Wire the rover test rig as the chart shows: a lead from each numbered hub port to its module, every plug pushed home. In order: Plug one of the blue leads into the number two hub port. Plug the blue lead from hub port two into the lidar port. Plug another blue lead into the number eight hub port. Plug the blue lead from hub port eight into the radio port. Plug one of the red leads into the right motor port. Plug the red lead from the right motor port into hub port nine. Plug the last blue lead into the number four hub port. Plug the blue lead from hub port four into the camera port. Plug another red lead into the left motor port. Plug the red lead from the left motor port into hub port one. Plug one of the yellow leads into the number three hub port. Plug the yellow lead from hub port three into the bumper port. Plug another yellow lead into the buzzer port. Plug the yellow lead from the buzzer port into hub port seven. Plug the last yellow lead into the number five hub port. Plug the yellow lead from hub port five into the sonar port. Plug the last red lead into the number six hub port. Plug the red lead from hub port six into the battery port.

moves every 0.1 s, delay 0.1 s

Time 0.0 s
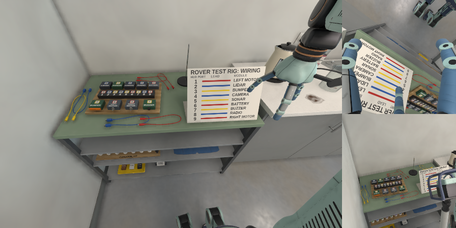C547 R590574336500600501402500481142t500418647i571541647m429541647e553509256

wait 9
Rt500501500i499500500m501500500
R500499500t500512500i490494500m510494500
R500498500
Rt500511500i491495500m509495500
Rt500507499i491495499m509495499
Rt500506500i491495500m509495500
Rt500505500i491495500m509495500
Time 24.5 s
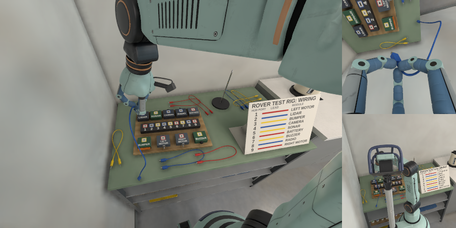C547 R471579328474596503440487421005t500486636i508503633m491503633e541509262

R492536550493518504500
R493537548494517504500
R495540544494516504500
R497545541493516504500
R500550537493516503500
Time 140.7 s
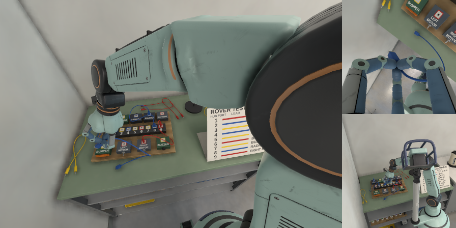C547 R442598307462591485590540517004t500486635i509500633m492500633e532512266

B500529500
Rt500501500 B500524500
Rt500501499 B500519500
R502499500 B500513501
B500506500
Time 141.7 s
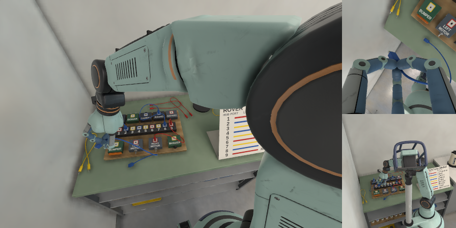C547 R442598307462591485590540517004t500487636i509500633m492500633e531512265

hold
hold
hold
hold
hold
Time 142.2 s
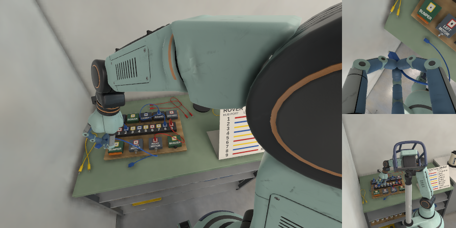C547 R442598307462591485590540517004t500487636i509500633m492500633e531512265

hold
R508476501501501498500
R516451502501503496500
R520443501501504496500
R520443501501504495500
R520443501502504494500
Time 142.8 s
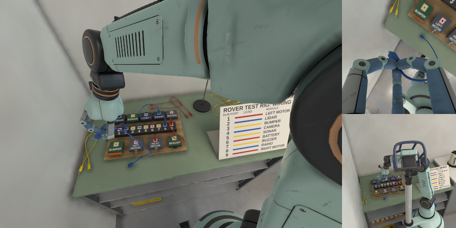C547 R449578307466593488592536514004t500487636i509500633m492500633e538509260

R521448500502505493500
R520468498501507489500
R516496498499508484500
R507527502498506483500
R500549507498504485500
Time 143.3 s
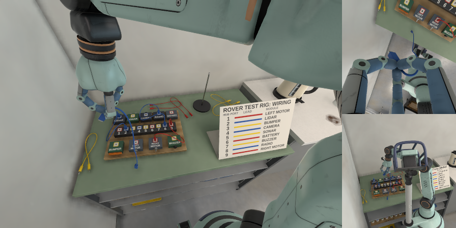C547 R459564307484598493599516503004t500487636i509500633m492500633e537509260

R500553519499503486500
R503547532501501486500
R504540542502500487500
R504535548503499488500
R503531550504498489500
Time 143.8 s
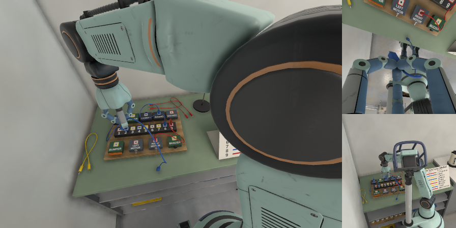C547 R461589323510599493599490500004t500487636i509500633m492500633e520518274

R502531550504497489500
R498534548504497489500
R494538546504497490500
R489541541504496491500
R486545538505496491500
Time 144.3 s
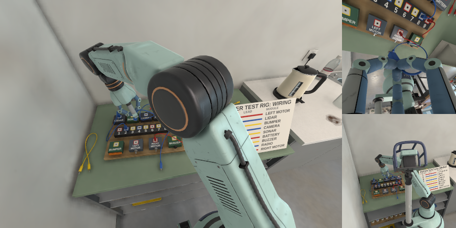C547 R461609349530595499595470504004t500487636i509500633m492500633e503539292

R484547534505496491500
R483548532506495492500
R484550530507495493500
R486549526506495494500
R491540516504497497500
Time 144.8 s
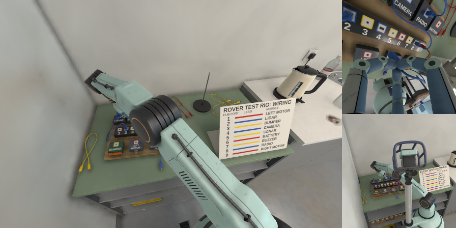C547 R453635368544589511589455507004t500487636i509500633m492500633e488573303

R496529505
R499520501
R499515500
R499508500
hold
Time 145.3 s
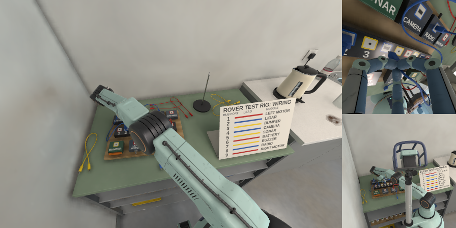C547 R452649370546588514588453508004t500487636i509500633m492500633e486579304

hold
R500499500500499500500
hold
R500501500
R499505501498500499500
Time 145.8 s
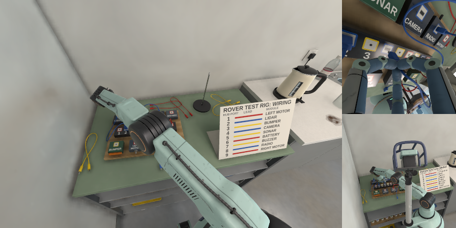C547 R452649370545588514588453508004t500487636i509500633m492500633e486579304

R499508500495499497500
R500507500
R500503500
hold
hold
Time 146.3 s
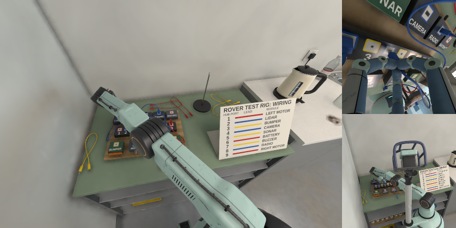C547 R451651370548587511587451511004t500487636i509500633m492500633e485588305

R499501500499500499500
R499502500
R500505500
R501505500
R500505500
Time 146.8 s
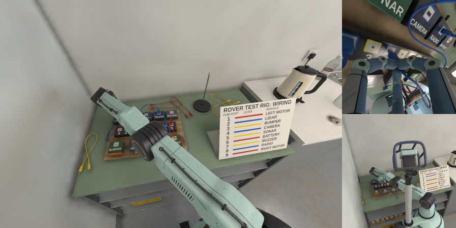C547 R451652370548587510586451512004t500487635i509500633m492500633e484593305

R500505501
hold
Rt500499501m505499497
Ri494498496
Rt500498501
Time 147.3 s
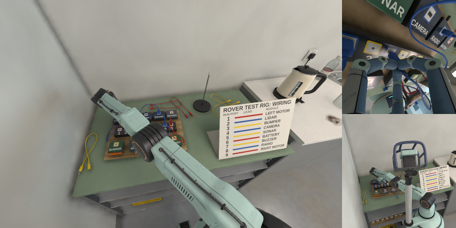C547 R451653371548587510586451512003t500488635i509500633m492501633e484594305

R500504501500500500500
R500503501500499505500
R501503501499499510500
R502502499498500512500
R501502500498500511500t500500501
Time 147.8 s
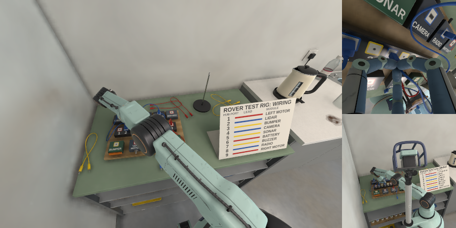C547 R451653371542590510590457512004t500487635i509500633m492500633e487582305

R500504500498500507500t500501501
R499506500499500503500
R499508500t500501500
R500509501i496499498m504499499
R501511501t500500499
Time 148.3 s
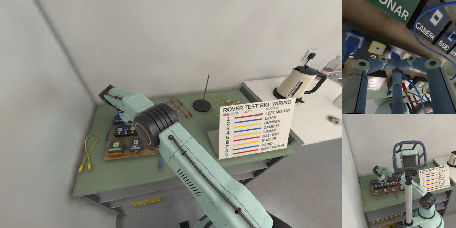C547 R450654371532595508594468513004t500488635i509500632m492500632e490573306

R501512501
R501510501
R501510500
R501510500t500496505
Rt500494507m503499499
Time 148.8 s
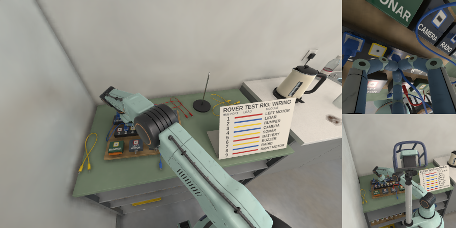C547 R450656371531595509594468513004t500490632i510501633m491501633e490574306

Rt500493507
R501509501t500491507m503498499
Rt500489507
R501508501t500494500i504506499m496506499
R501504501t500486501i511511499m488511499
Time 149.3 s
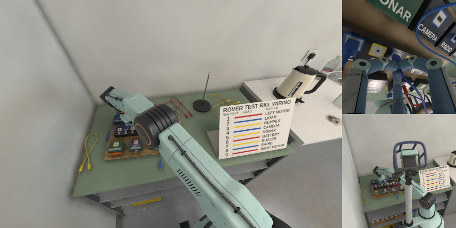C547 R450656371531595508594468513004t500490632i510501633m491501633e490574307

R501500500t500485501i513512499m487513498
R501497500t500485502i509508500m491507499
R500496500t500496500i502502500m498501500
R499496500i499499501m501498501
R499494500t500502501i498498501
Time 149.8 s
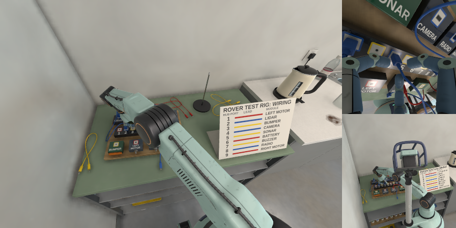C547 R451655371532594508594467513033t500475632i520512632m480512632e490574306

R498489500t500502501
R497482500t500502500
R493473499t500502500
R489470498
R492481498t500501500
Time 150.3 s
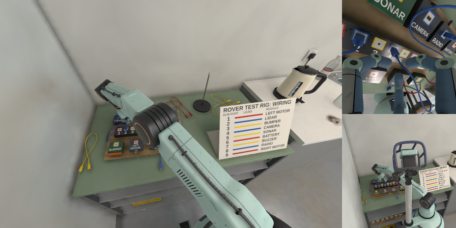C547 R448645370531595508594468513028t500477633i519511633m481511632e490572305

R498495499
hold
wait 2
R500500500
R490491492t500501499i498499499m502499499
R473475478t500504498i495497497m505497497
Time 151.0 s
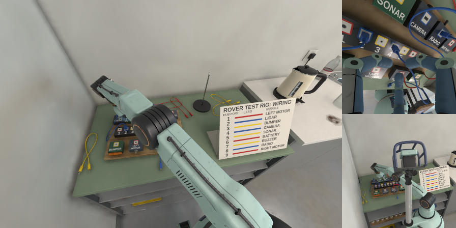C547 R447642370532594508594467513028t500478633i519511633m481511632e489573305

R473474471495494501500t500502499i498499499m502499499
R495492476486484503500t500504498i495497497m505497497
R514504479481477505500t500500501i499500500m500500501
R523509478479475507500t500503499i495497498m504498499
R525510475480475509500t500500501i500500501m500500501
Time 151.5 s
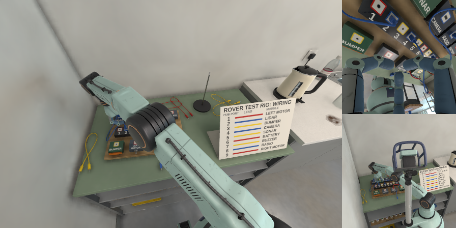C547 R443636356526596496588478543019t500482631i514508630m485508630e491561300

R527511473481474510500t500499501i503501502m498501502
R529511472482474511500i504502503
R531513473482474512500t500499501
R534516473483474512500
R535518474484474513500
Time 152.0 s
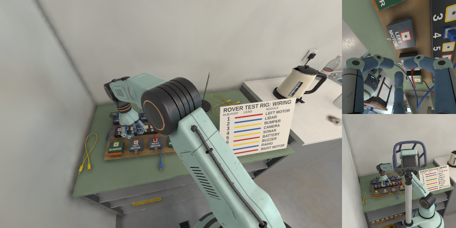C547 R456641342515596475560511579021t500481632i516509632m484509632e502547300

R537521476484474514500
R539524479485474514500
R541526481485474515500
R541526481485474516500
R532520485489480513500
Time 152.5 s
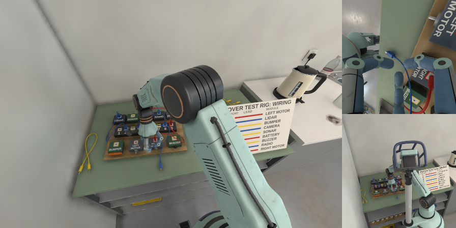C547 R477653329508589455509544589022t500481633i516509633m484509632e512543303

R514509494495491506500
hold
hold
hold
R501509495503499500500
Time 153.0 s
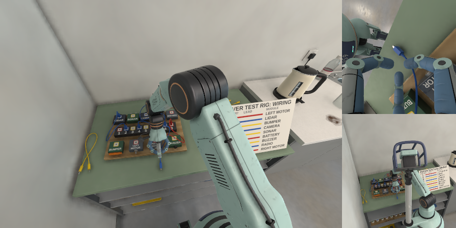C547 R486659325507585447487553584022t500481633i516509633m484509632e515544306

R501518489506499500500
R500521486507499500500
R500520487507498500500
R500517491
R500512496
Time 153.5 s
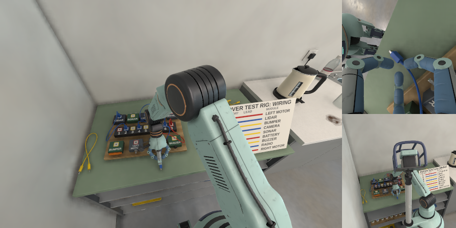C547 R486668319508590456485544588022t500481633i516509633m484509632e512544304

R500509498
R500506499
R500503500
hold
hold
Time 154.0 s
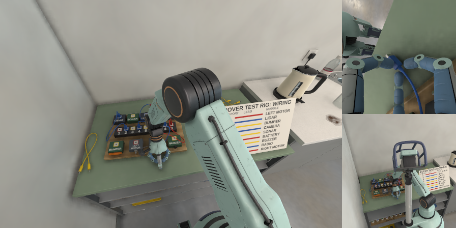C547 R486672319508590457485544589022t500481633i516509633m484509632e512545305

Rt500506500i496498500m504498500
R500501500
Ri495498500m504498500
R500499500t500499500i495497500
Ri496497500m499500500
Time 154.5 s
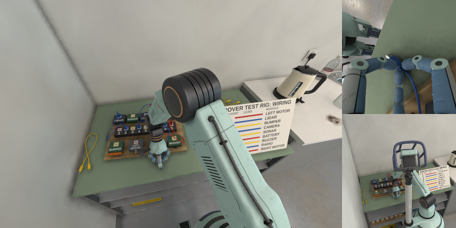C547 R486672319508590457485544589012t500486633i512507633m487507633e512545305

Ri495497500m499501500
Ri495497500
Ri495497500
Rt500501500i499500499m501499500
Rt500504498i496498496m506497497
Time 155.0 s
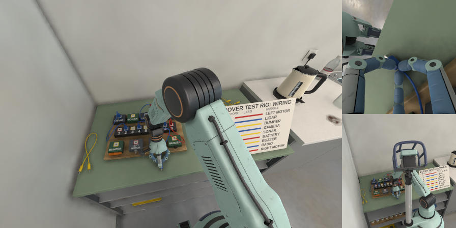C547 R486672319508590457485544589010t500484633i506503633m486508633e512545305

R500496500t500507496i493496493m509495494
R500492500t500508495i491495492m511494492
R500489500t500505497i490496492
R500485500t500505498i490497494m511494493
R500475500
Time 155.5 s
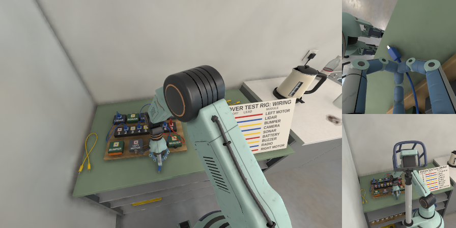C547 R486668319508590457485544589000t500490629i504501630m492504629e512543304

R500469500t500501504i499501503m500500504
R500478499500500500500t500502503m501500503
Rt500503502m502499502
Rt500505500m504498500
R500500501t500502498i496498497m503499498
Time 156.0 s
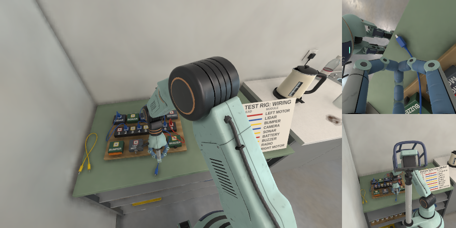C547 R486658319508590457485544589000t500491633i505503634m492504633e515537299

Rt500503498i495497496m504498497
Rm504498497
R499500503t500501499i498498497m502499498
R499501507t500495499i504502498m497502499
R499501509t500490500i510505499m492505500
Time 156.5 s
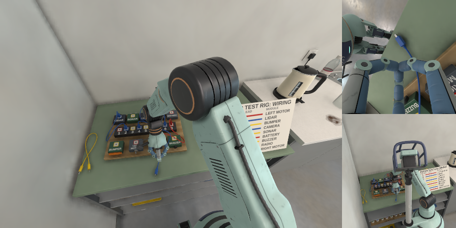C547 R486658320508590457485544589000t500491633i506504633m492504633e515537300

R498501510t500490500i510506499m491505500
R498500509
R499500509500500501500
R500501507
hold
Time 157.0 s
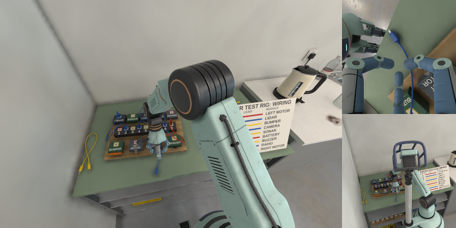C547 R485658325507590457485544589021t500481633i516509632m484509633e515539302

R500500500i501500500
hold
hold
R498503491496512500500
R495508480490529500500
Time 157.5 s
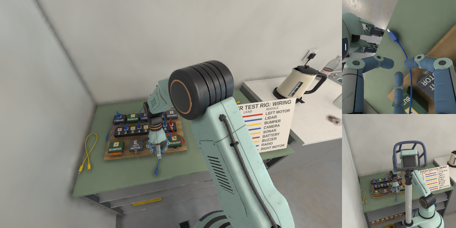C547 R485659325506590456487544589022t500481633i517509632m483509633e515540302

R496507482491526500500
R499503493496511500500
R499500498499503500500
hold
R500500500
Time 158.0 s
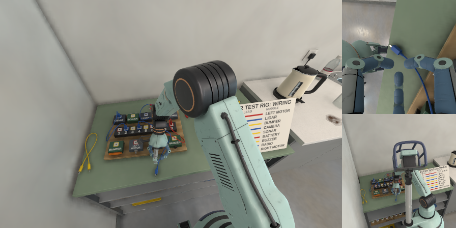C547 R483661318493585447512553584022t500481633i517509632m483509633e518541304

R500506496
R498515489
R496519486
R497520485
R498518489
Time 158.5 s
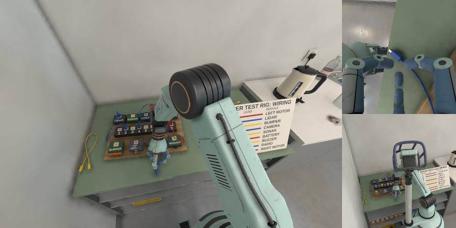C547 R482667314493585447512553584022t500481633i517509632m483509633e515543305

R499514494501500501500
R500511497
R500508499
R499505500
hold
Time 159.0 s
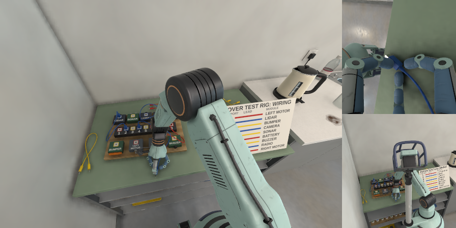C547 R482673311492585448512553584023t500480632i517509632m483509633e513546307

hold
R500503500t500499501i496498500m504498500
hold
Ri496498500m504498500
Ri496498500m505498500
Ri496498500m504498500
R499502500i496498500m504498500
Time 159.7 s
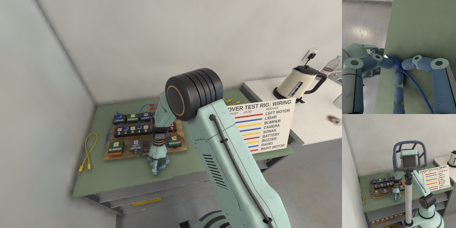C547 R482674311492585448512553584016t500480631i512507632m488507633e513546307

Ri496498500m501500500
Ri496498500
Rt500502500i498499498m504498498
Rt500504499i496497496m506497496
R500498499
R500494499
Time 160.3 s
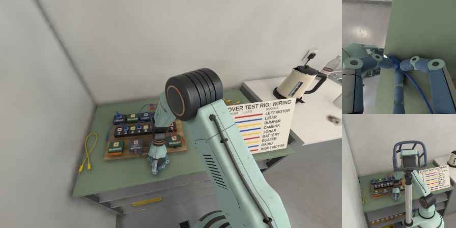C547 R482673311492585448512553584011t500481631i509504632m490505632e513546306

R500489500t500503499i495498497m505497497
R500484501t500503499i494498497m506497497
R500475500t500503499i493498496m507497496
R500469500t500503499i492497496m508497496
R500479499t500504499i491497495m509496495
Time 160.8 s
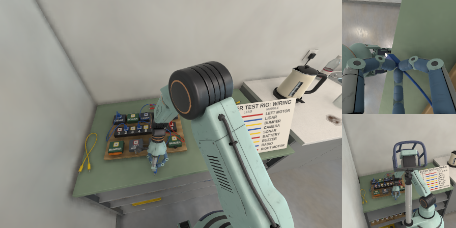C547 R482662311492585448512552584007t500485630i509503632m491504632e516538302

hold
R500500500i490497494m509496494
Rt500503499m510496493
Rt500503504
Rt500504504i492497495m508497495
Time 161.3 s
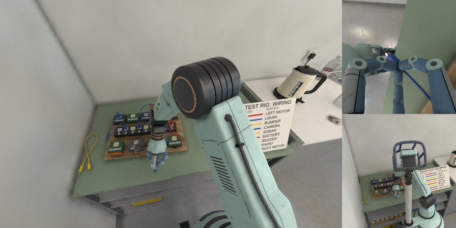C547 R482660311492585448512553584005t500487630i509503633m491503633e517537301

hold
Rt500504503
Rt500503503
Rt500502502
hold
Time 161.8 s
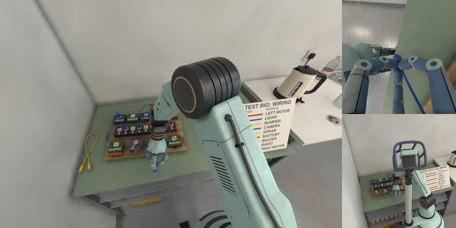C547 R482660311492585448512553584004t500489638i509502634m491503634e517537301

hold
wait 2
R499475497502490503500
R499449494505480507500
R499439494507476508500
R498441497507475508500
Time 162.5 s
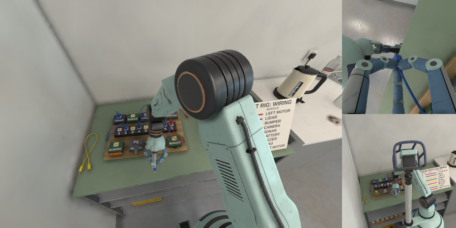C547 R481646310496587452492548587004t500489638i509502634m491503634e521526290

R495443508508475509500
R492448520509475509500
R490457534509476508500
R488466545509478508500
R487474550510480507500
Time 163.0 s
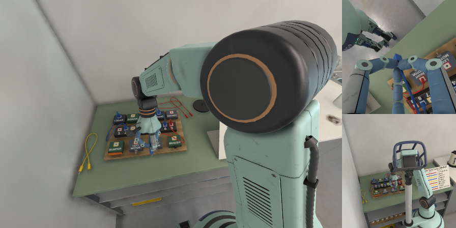C547 R477618321500594466446528579004t500489638i509502633m491503634e526520282

R486478553510481507500
R486483554510482507500
R487486556510481507500
R486490556510481507500
R486496556511482507500
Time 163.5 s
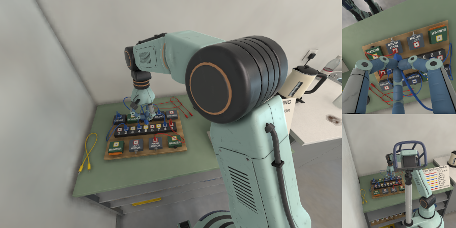C547 R471608347496598482420508559004t500489638i509502633m491503634e522526290

R486505557511481507500
R487515555510480507500
R488528550509480506500
R489538543508480505500
R490546539508481504500
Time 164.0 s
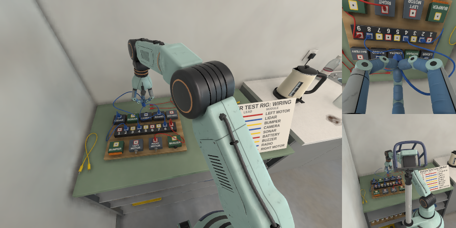C547 R462615379487599497403488522004t500489638i509502634m491503634e514547308

R491550536508482504500
R492552532508482504500
R494551528507483504500
R496542517505490502500
R498532506502497501500
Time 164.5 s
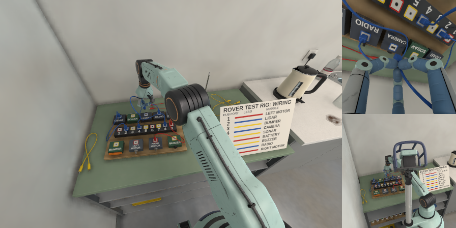C547 R458639396481598504402482489004t500489638i509502633m491503634e511565317

R499523501
R500516500
R500509500
hold
hold
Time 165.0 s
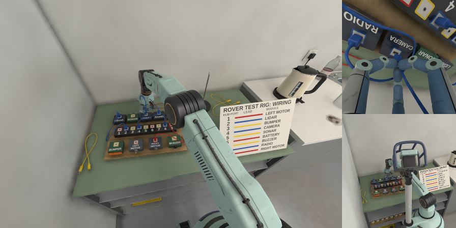C547 R458650397480598505403481486004t500489638i509502634m491503634e511570319

hold
hold
hold
hold
hold
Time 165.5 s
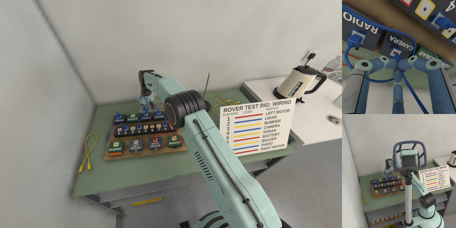C547 R458650397480598505403481486004t500489638i509502634m491503633e511570319

hold
R500502504496499500500
R500504507493498500500
R500504505495499500500
R501502501498499500500
hold
